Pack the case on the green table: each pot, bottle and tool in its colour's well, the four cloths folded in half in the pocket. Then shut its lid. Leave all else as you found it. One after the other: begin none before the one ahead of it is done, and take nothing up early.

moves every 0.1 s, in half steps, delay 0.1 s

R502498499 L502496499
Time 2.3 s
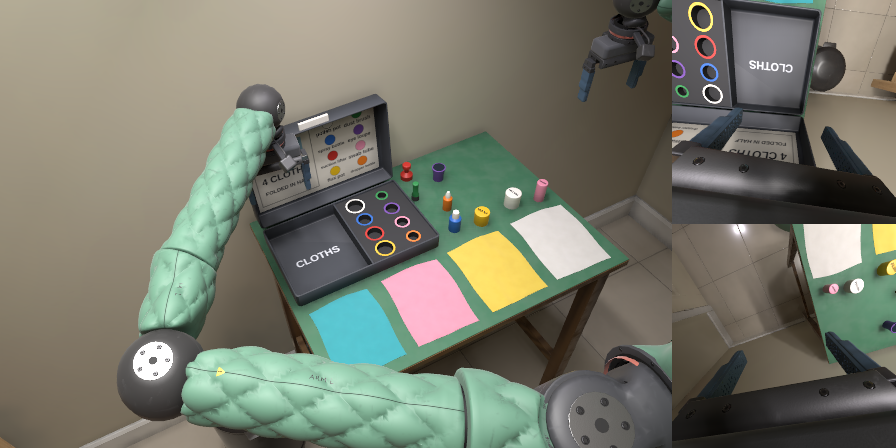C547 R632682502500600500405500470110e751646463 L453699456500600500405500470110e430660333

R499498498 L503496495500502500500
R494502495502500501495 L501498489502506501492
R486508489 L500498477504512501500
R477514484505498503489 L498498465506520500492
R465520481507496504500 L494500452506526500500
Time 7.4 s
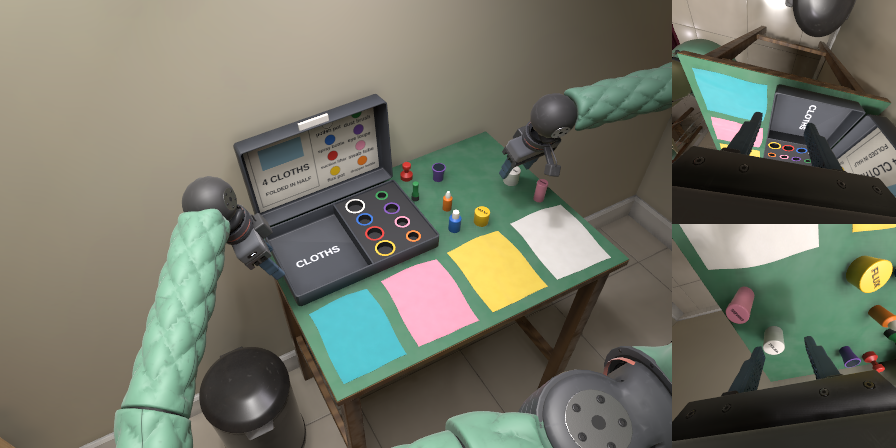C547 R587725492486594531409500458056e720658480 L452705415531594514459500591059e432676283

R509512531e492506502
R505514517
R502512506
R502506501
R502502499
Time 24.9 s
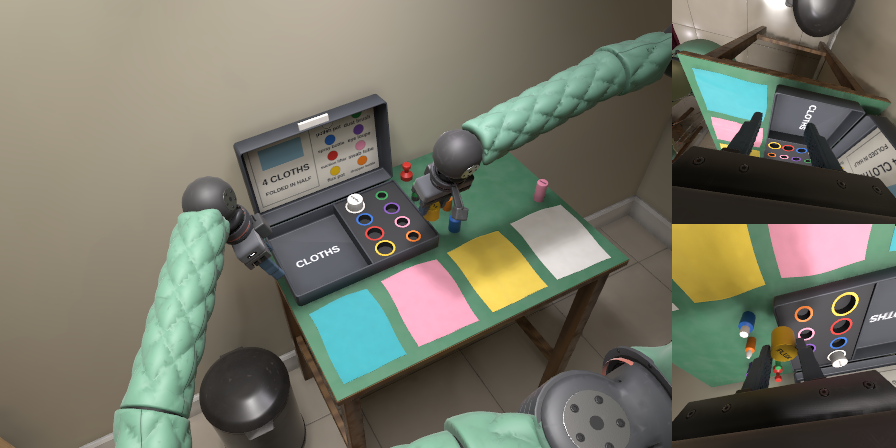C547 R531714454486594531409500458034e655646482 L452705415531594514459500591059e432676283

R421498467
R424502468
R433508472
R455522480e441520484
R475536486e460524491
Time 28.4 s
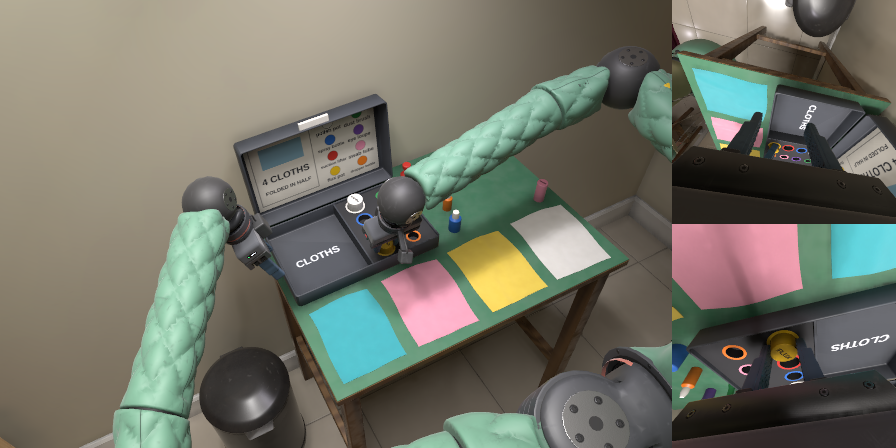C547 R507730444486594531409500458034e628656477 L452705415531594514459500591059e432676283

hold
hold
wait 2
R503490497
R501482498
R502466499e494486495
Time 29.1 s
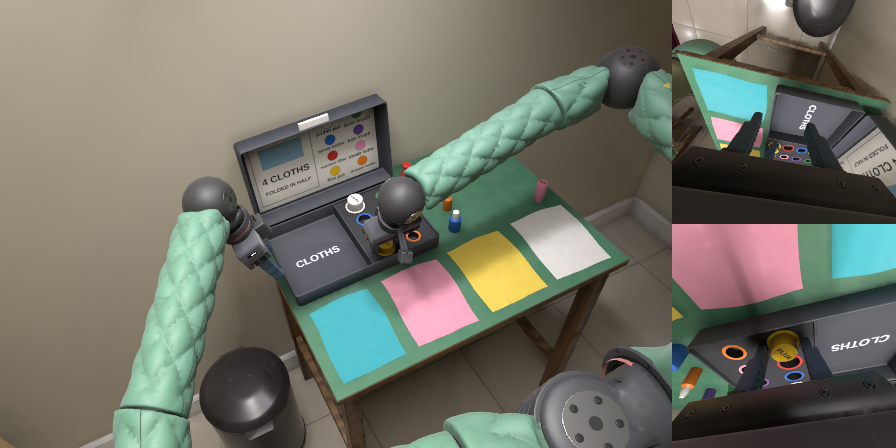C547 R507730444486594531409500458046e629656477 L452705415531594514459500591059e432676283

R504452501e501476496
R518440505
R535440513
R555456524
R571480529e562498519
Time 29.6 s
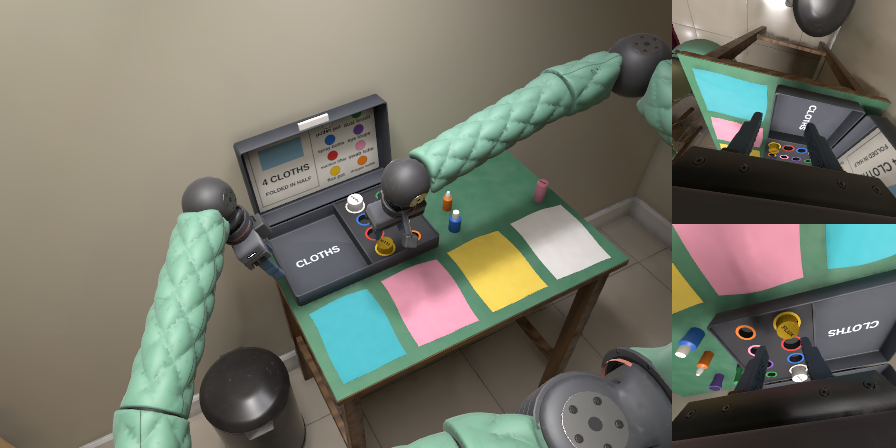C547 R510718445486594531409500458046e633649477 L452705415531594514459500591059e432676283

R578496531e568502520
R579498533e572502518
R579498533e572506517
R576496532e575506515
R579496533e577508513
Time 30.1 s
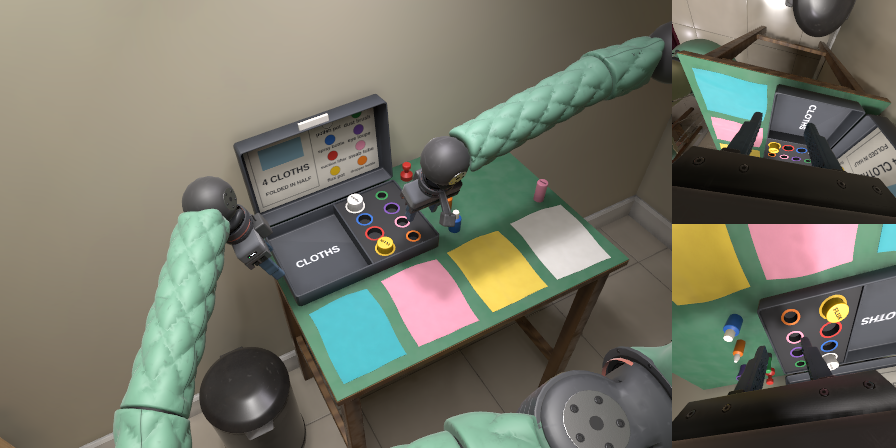C547 R529716454486594531409500458046e653647482 L452705415531594514459500591059e432676283

R576498532500500500497e574510510
R567506528500502500497e560512507
R552516522e543518506
R532524511500500500500e524518505
R514528504500500500497e504524505
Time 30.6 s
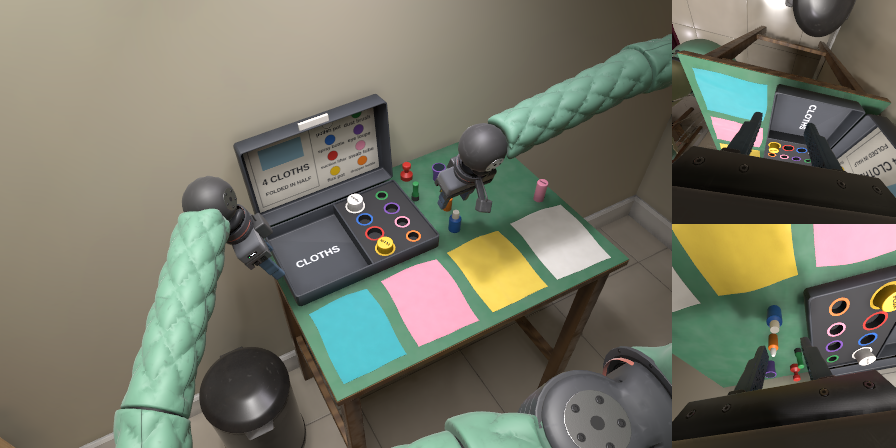C547 R546718462486594531409500459046e673649485 L452705415531594514459500591059e432676283

R504522501e493520504
R501514498
R501504498
hold
hold
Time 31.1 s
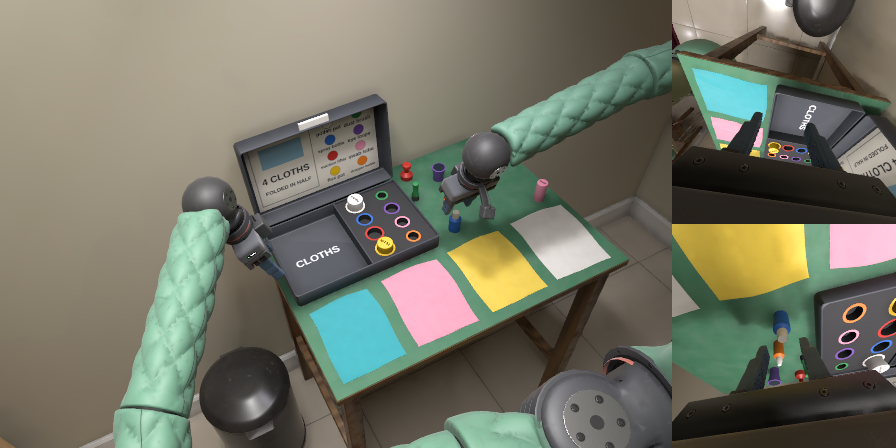C547 R548723463486594531409500459043e674652485 L452705415531594514459500591059e432676283

R504500499
R504508499
R503518497
R501526498
R501532498
R503532497
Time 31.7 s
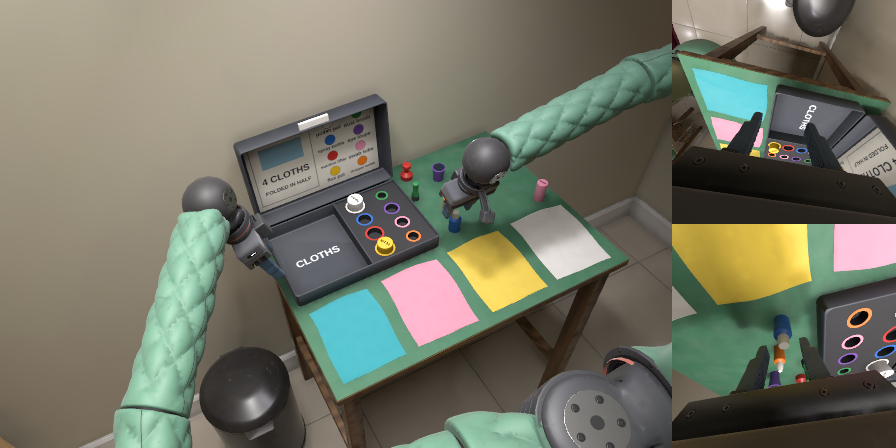C547 R548727463486594531409500459043e674654486 L452705415531594514459500591059e432676283

R503528497
R503522497
R503516497
R501508498e487506500
R501502498
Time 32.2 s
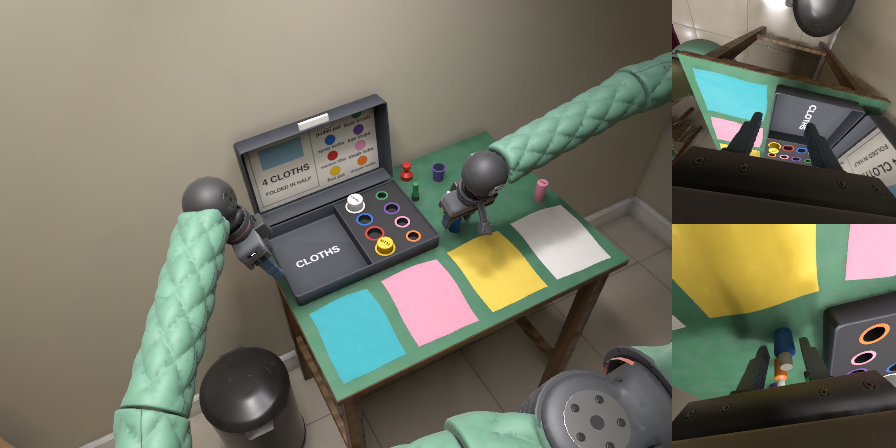C547 R548735462486594531409500459043e673659487 L452705415531594514459500591059e432676283

hold
hold
hold
R502498499500500500496
hold
hold
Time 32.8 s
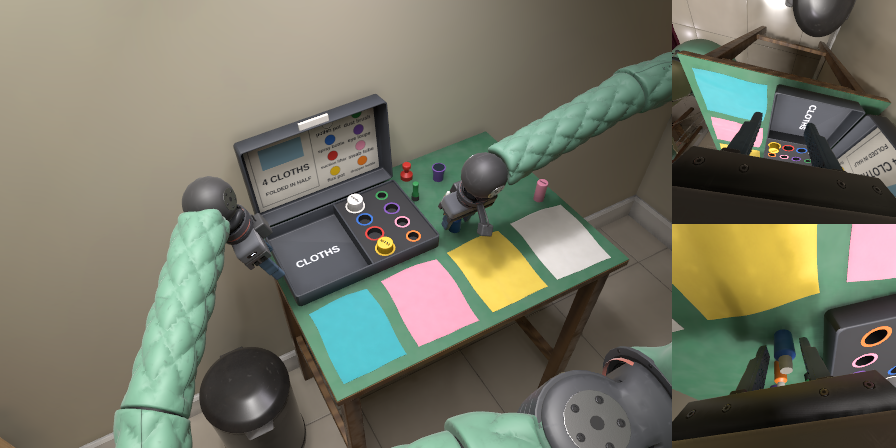C547 R548735462486594531409500459043e673658487 L452705415531594514459500591059e432676283

R502496499500500500496
hold
R502496499500500500496
hold
R501498498500500500496
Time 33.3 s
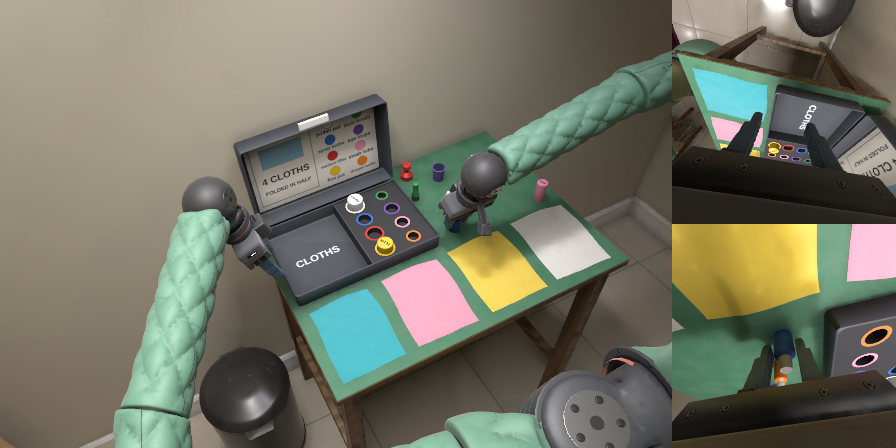C547 R548735462486594531409500459032e673658487 L452705415531594514459500591059e432676283

hold
R503498497500500500496
hold
hold
R502498499
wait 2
R502492499
R502484499
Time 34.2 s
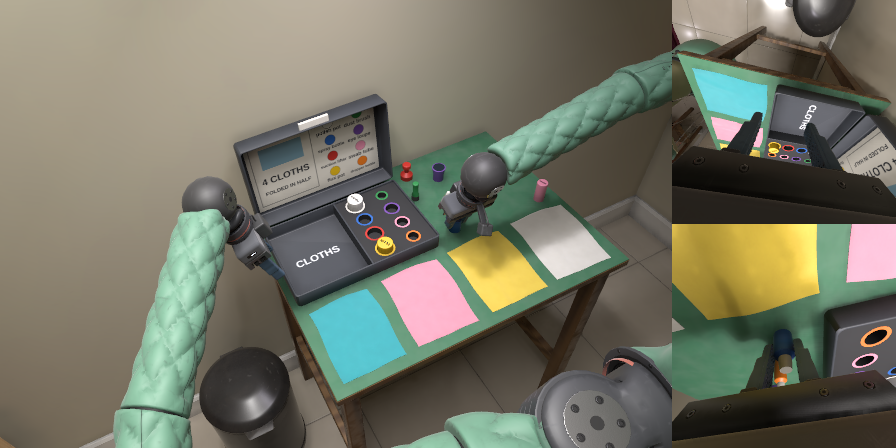C547 R548735462486594531409500459027e672658487 L452705415531594514459500591059e432676283

R502470499
R502456499
R502440499
R499428498e498464494
R483426499e486462494
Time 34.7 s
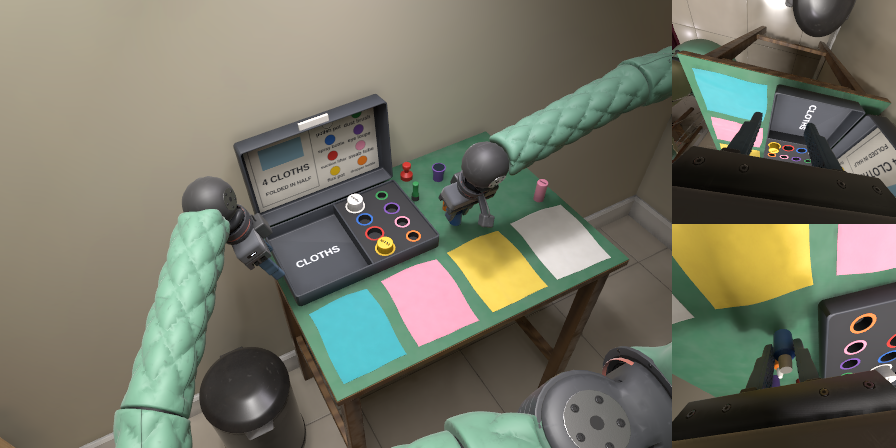C547 R548727462486594531409500458027e674654486 L452705415531594514459500591059e432676283

R463432501e462468492
R439458505e440488495
R423482506e421502494
R414494506e412510492
R414496506e414510490
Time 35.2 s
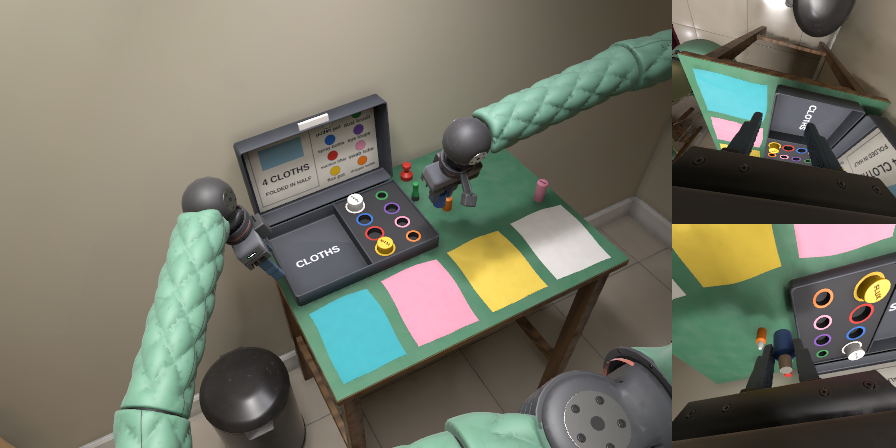C547 R536714463486594531409500459027e663647484 L452705415531594514459500591059e432676283

R414496506e413512488
R416496506e414514485
R414496506e416516483
R417498508e415516479
R421502507e419518478
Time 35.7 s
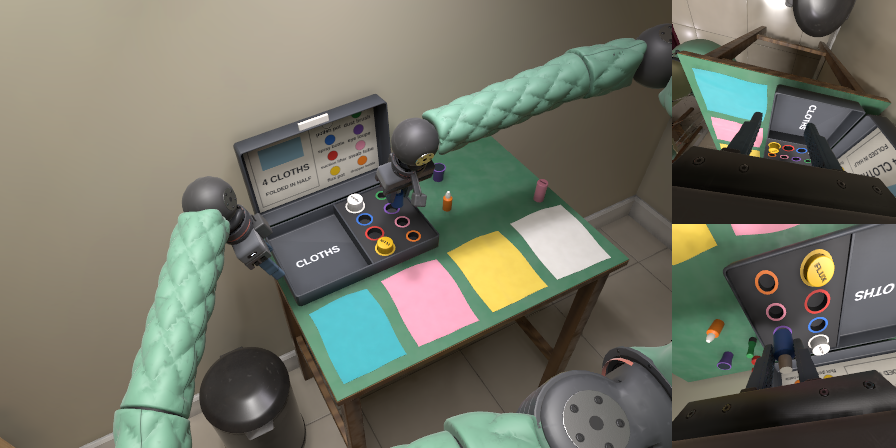C547 R513714465487594531409500459027e642648480 L452705415531594514459500591059e432676283

R429510506e427522480
R451524504
R475536501
R491538498
R500532500
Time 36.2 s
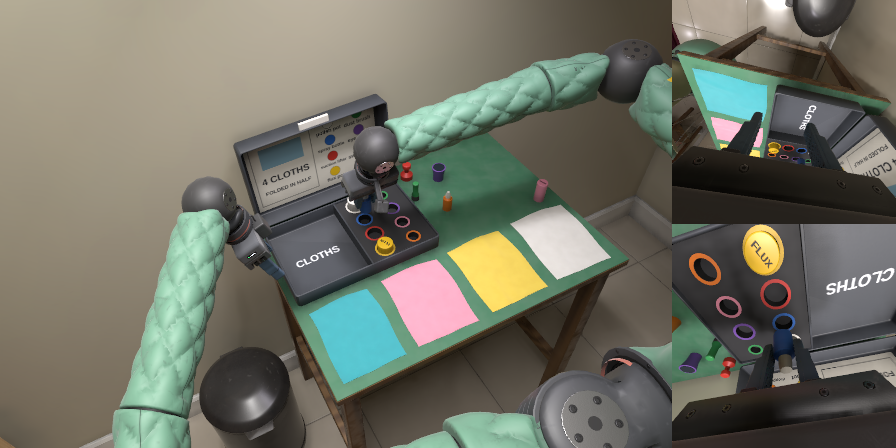C547 R497719466487594531409501459027e628653476 L452705415531594514459500591059e432676283

R502520499
R502512499
hold
hold
R503498497
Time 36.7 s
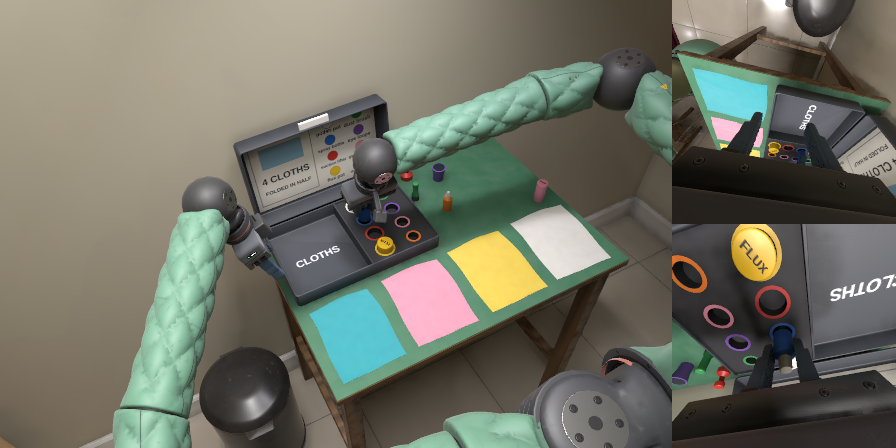C547 R496725466486594531409500459027e627656476 L452705415531594514459500591059e432676283

hold
hold
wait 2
R503498497
R503500497
R502504499
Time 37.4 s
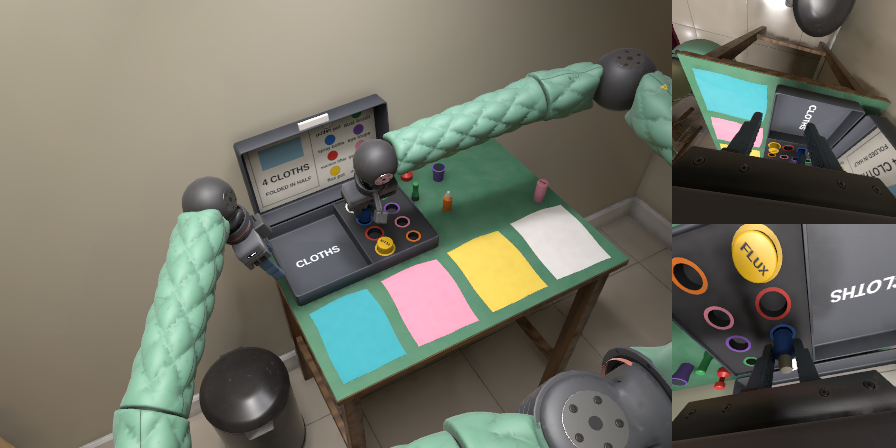C547 R496726466486594531409500459027e627656476 L452705415531594514459500591059e432676283

R502506499
R502508499
R501510498e489512497
R501510498e486510496
R501506498
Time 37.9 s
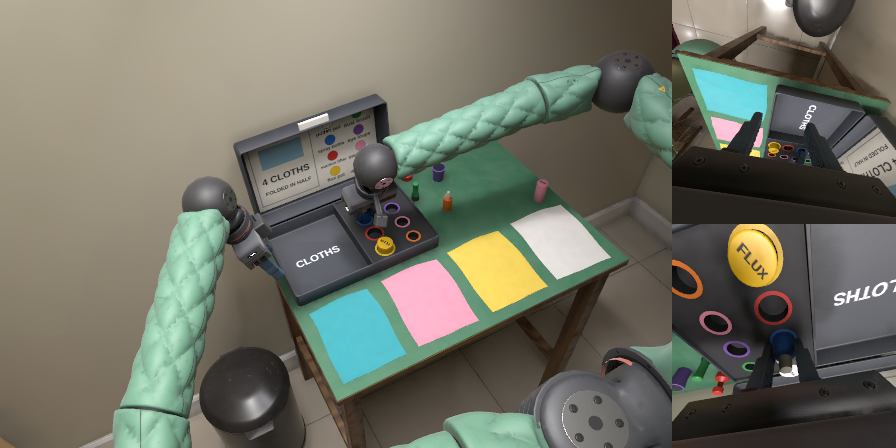C547 R496729466486594531409500459027e627658476 L452705415531594514459500591059e432676283

R502504499
R504502499
R504500499
hold
hold
R502498499501500502512
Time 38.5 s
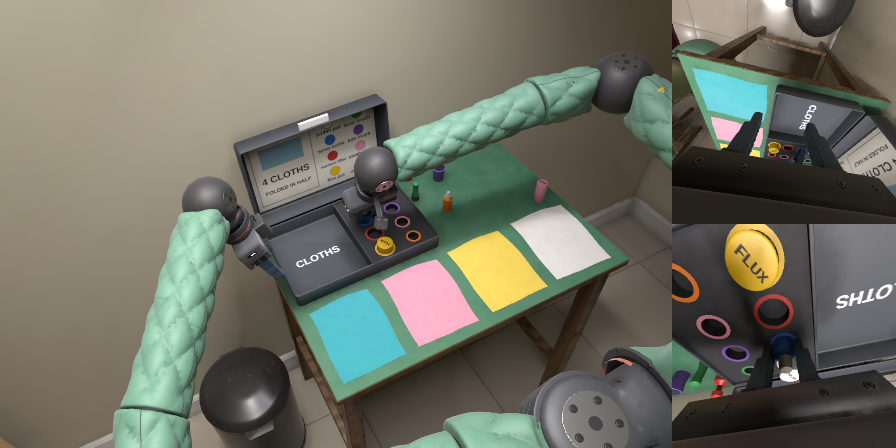C547 R496730466486594531409500459027e626658476 L452705415531594514459500591059e432676283

hold
hold
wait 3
R501488498
R501480498
R502464499
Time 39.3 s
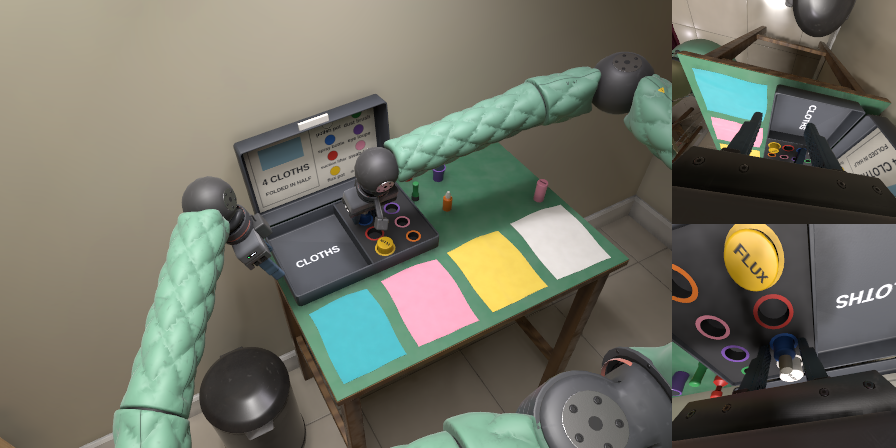C547 R496730466485594531409500459039e627658476 L452705415531594514459500591059e432676283

R504450499
R513436500e501472496
R526430505
R550446513
R572470518
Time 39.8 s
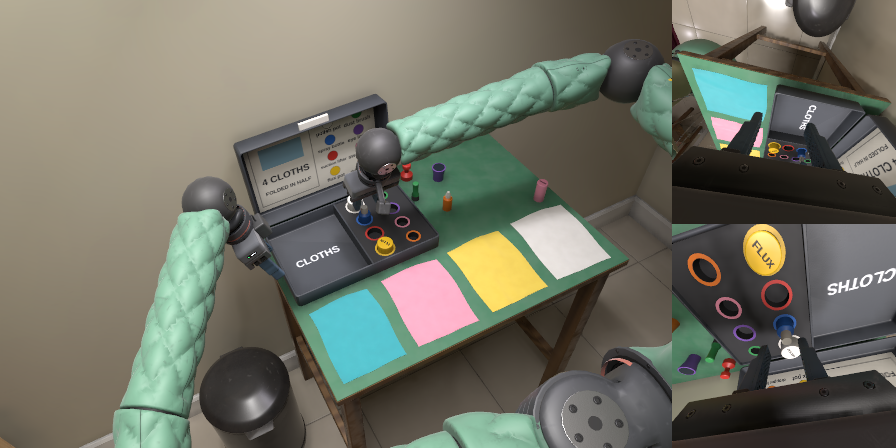C547 R499717466485594531409500459039e630651476 L452705415531594514459500591059e432676283

R585488521e569498522
R585494521e570498519
R585498519e570502517
R585500519e569506515
R585498521e570506513
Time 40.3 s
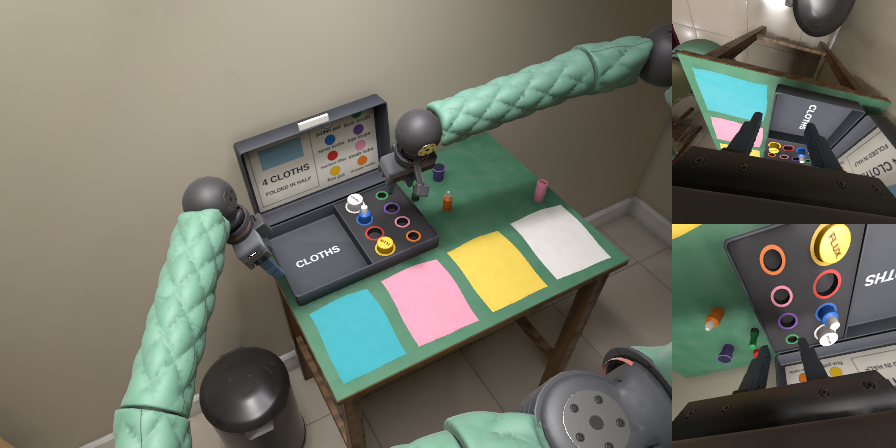C547 R519714472485594531409499458039e650649482 L452705415531594514459500591059e432676283

R585496521e570508511
R583498520e569508509
R580502518e569510507
R565516514e552518506
R547532511e533524505
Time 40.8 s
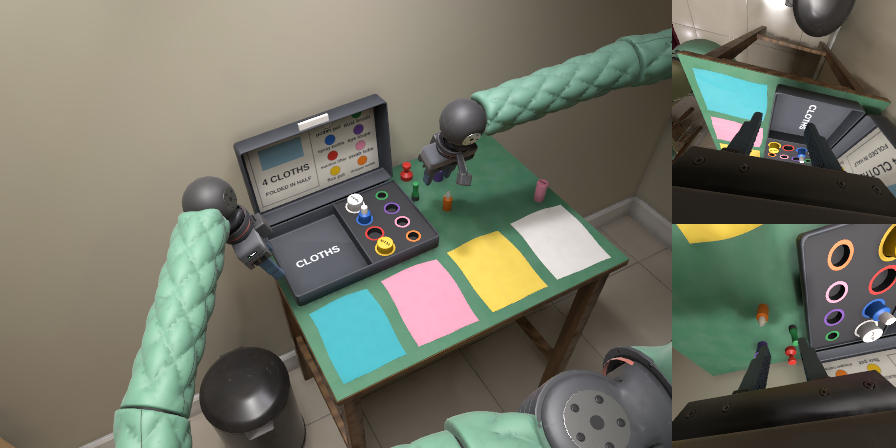C547 R540714478485594531409499458039e672649485 L452705415531594514459500591059e432676283

R524538505
R509534502
R502522499
R501514498
hold
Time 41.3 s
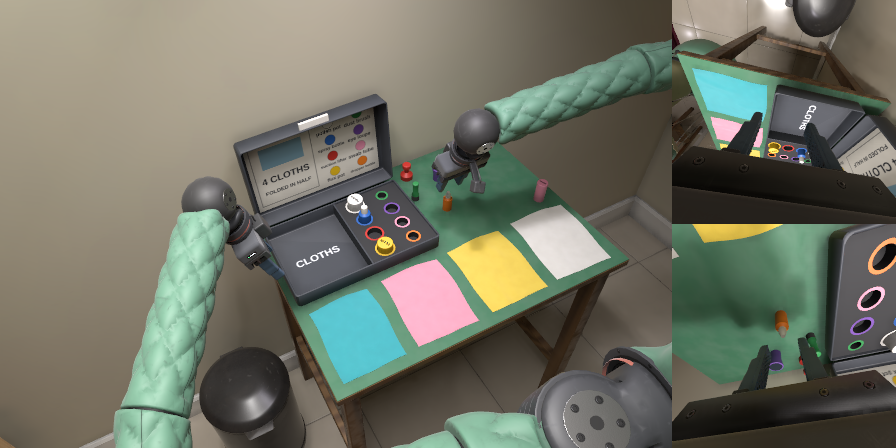C547 R546723480485594531409500459039e677653486 L452705415531594514459500591059e432676283

hold
hold
R502502499
R502508499
R503518497
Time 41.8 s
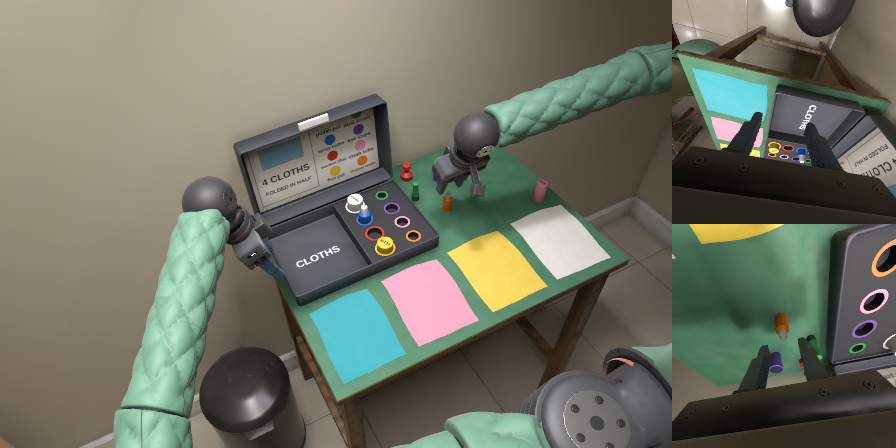C547 R546724479485594531409500459039e677654486 L452705415531594514459500591059e432676283

R503526497
R503530497
R503530495
R503526495e486516502
R503522495
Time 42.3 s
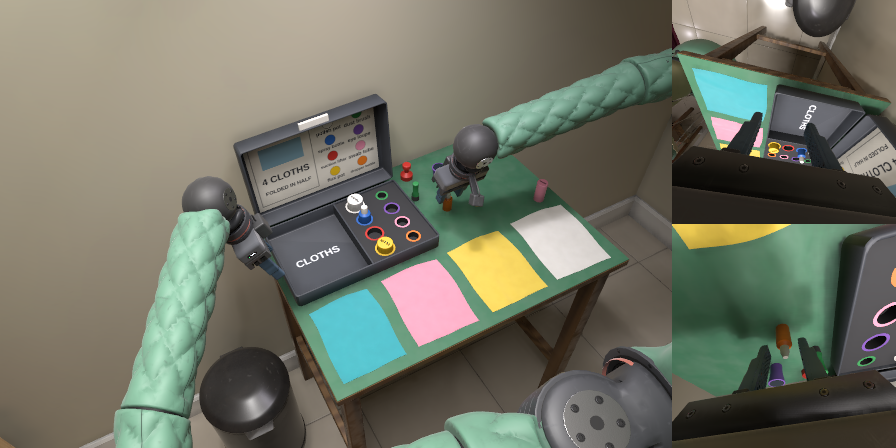C547 R546732479486594531409500459039e677658487 L452705415531594514459500591059e432676283

R501514498
R503510497
R502502499
hold
hold
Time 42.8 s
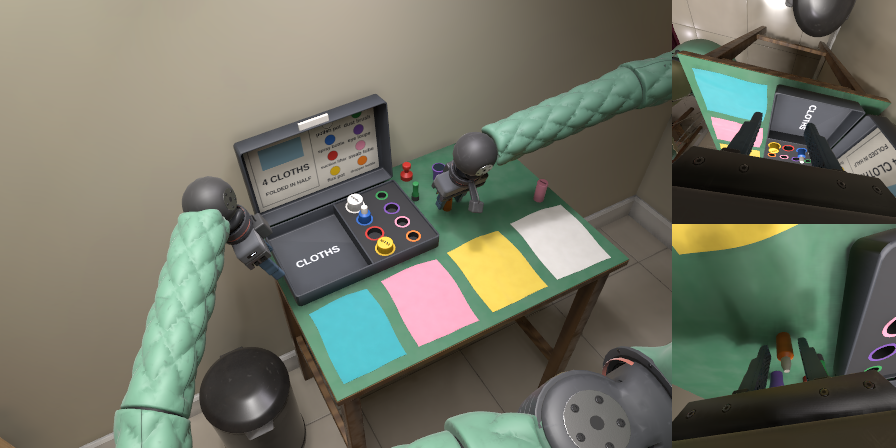C547 R546735478485594531409500459039e676660487 L452705415531594514459500591059e432676283

hold
R502496499500500500497
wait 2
R503498497500500500497
hold
R502498499500500500497
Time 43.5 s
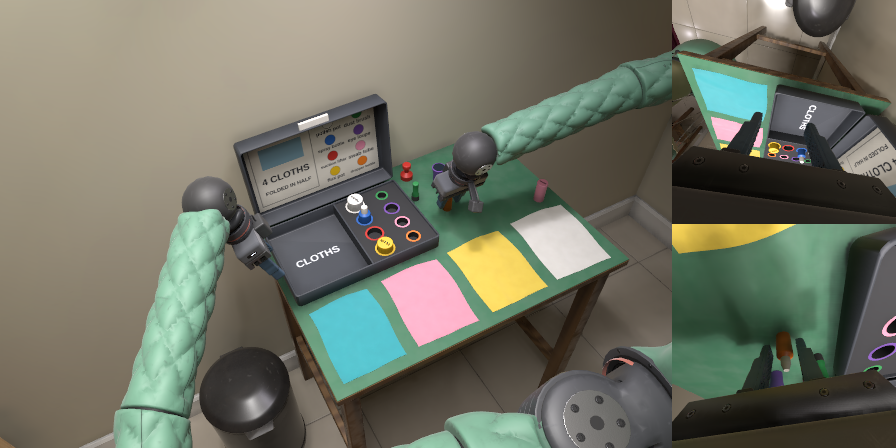C547 R546735478486594531409500459033e676660487 L452705415531594514459500591059e432676283

hold
R502496499500500500497
hold
R501496498500500500497
hold
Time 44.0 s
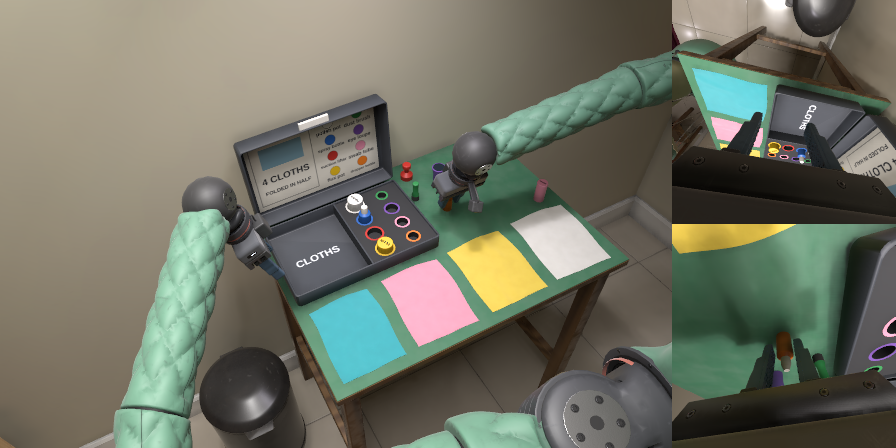C547 R546735479486594531409500459027e676660487 L452705415531594514459500591059e432676283

R502498499500500500497
hold
R504498499500500500497
hold
hold
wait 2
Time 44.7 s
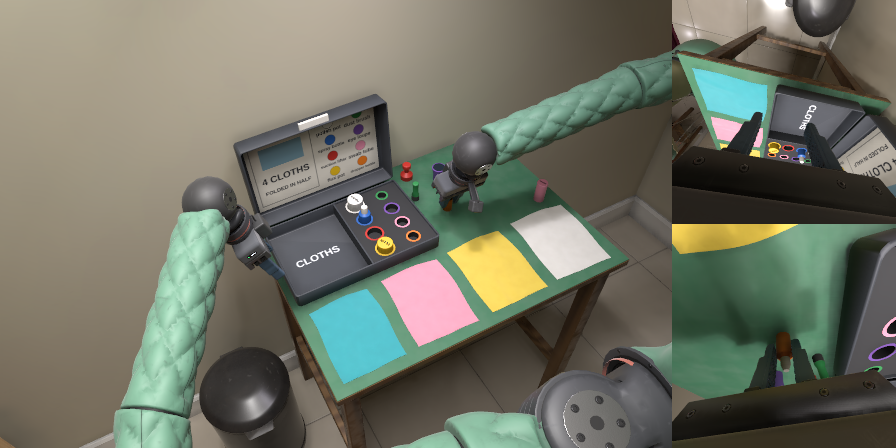C547 R546735478486594531409500459022e676660487 L452705415531594514459500591059e432676283

R502492499
R502484499
R502470499
R501458498
R501442498e497474497
R498432494e490466495
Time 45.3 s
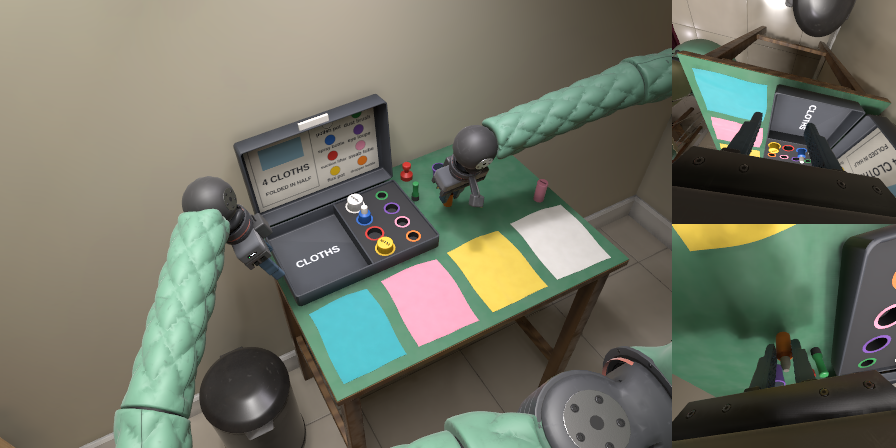C547 R546730479486594531409500459022e677658487 L452705415531594514459500591059e432676283

R486434479
R469450459
R455468445
R448486436e423492493
R447496434e421498492
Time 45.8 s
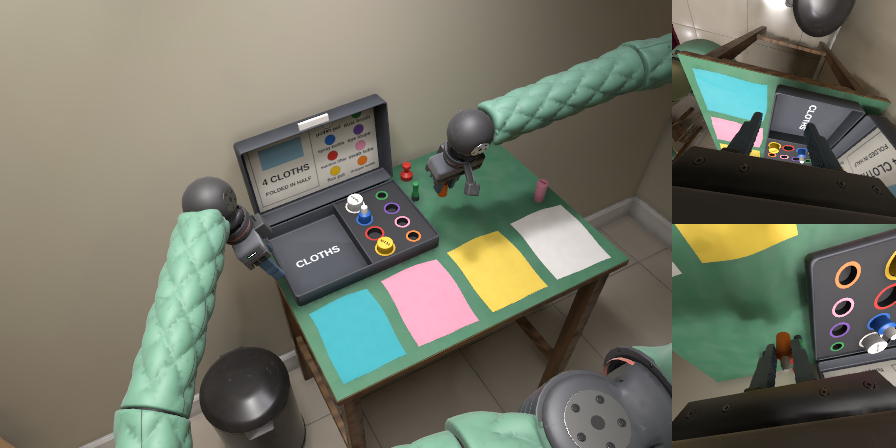C547 R540717471486594531409500459022e670650485 L452705415531594514459500591059e432676282

R449496434e420500490
R450498435e422504490
R453502441501498502500e426508488
R466514456e443514492
R476526469
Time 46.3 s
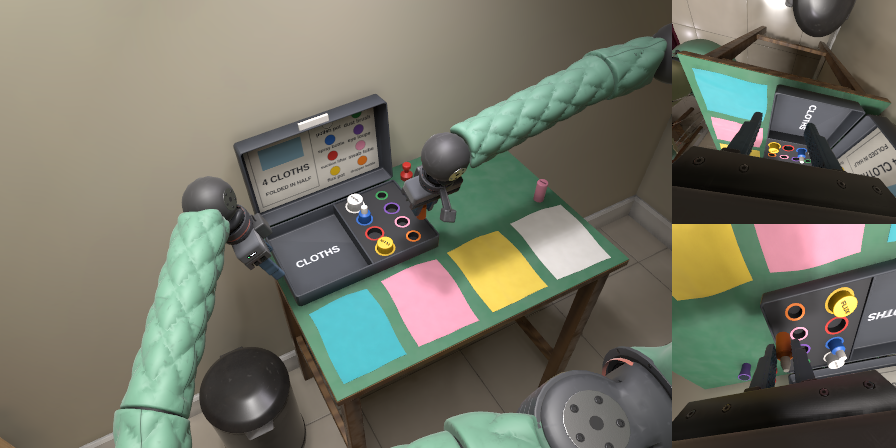C547 R527717455486594531409500458022e652648482 L452705415531594514459500591059e432676283

R489532482
R498530492
R502520499
R502510499
hold
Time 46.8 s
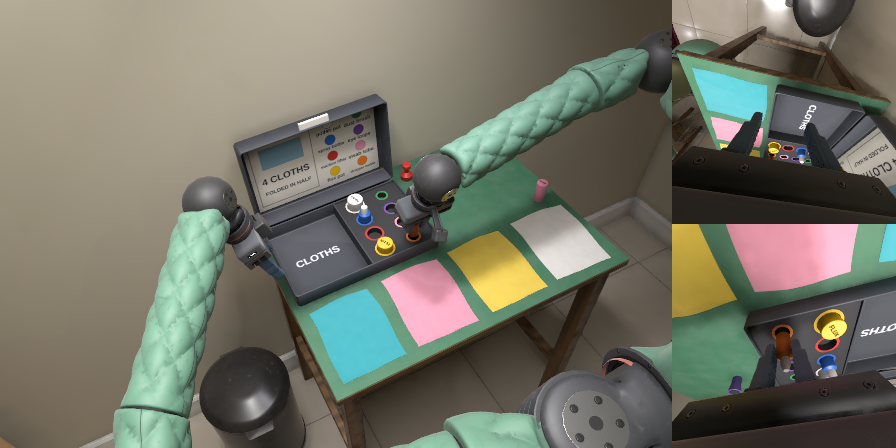C547 R523725450485594531409500458022e646652482 L452705415531594514459500591059e432676283

R503500497
hold
hold
R502496499
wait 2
R502498499
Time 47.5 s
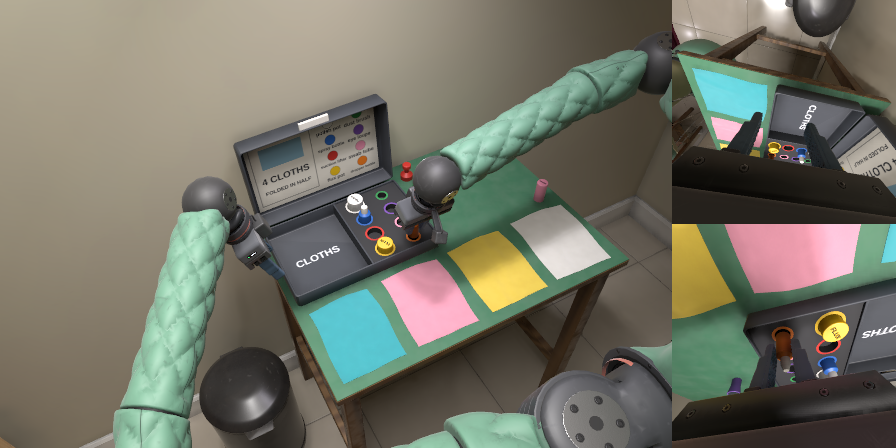C547 R523725450485594531409500458022e646653482 L452705415531594514459500591059e432676283

R502500499
R502502499
R502504499
R502506499
R502508499
R502508499
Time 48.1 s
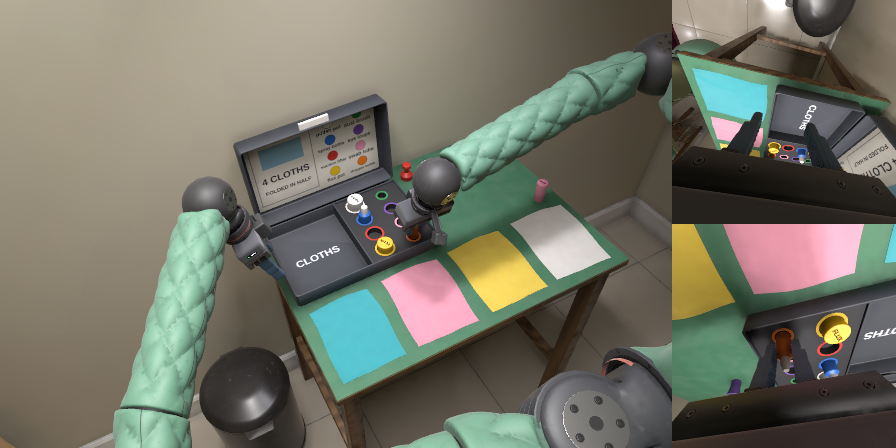C547 R523727451485594531409500458022e646654482 L452705415531594514459500591059e432676283

R501508498
R501508498
R502506499
R504502499
R504500499
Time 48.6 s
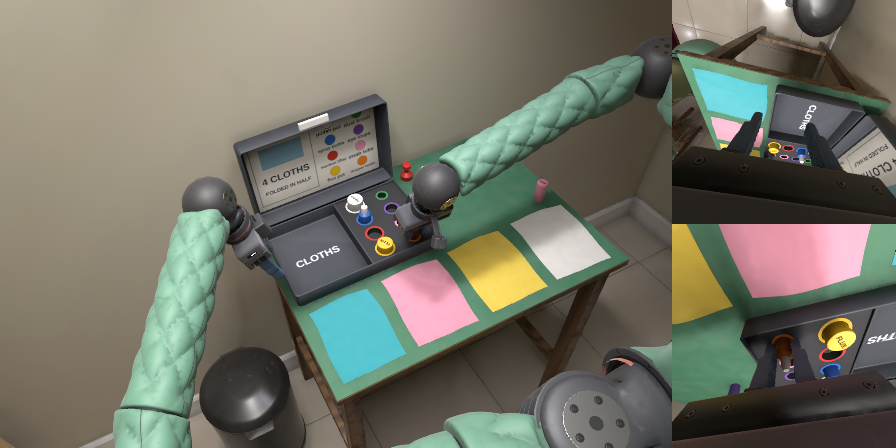C547 R523730451485594531409500458022e646656482 L452705415531594514459500591059e432676283

hold
hold
hold
R501498498500500500512
hold
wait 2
